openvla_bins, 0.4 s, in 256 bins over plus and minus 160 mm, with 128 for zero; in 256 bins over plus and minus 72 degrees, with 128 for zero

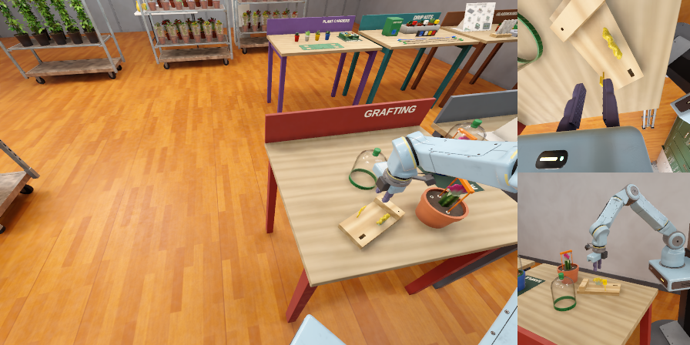R 399 79 671, 9 68 72, 14 71 -69, 27. Base. Camera 681, 0 -70 -72

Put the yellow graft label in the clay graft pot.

93 141 137 128 103 100 95 128 128 128
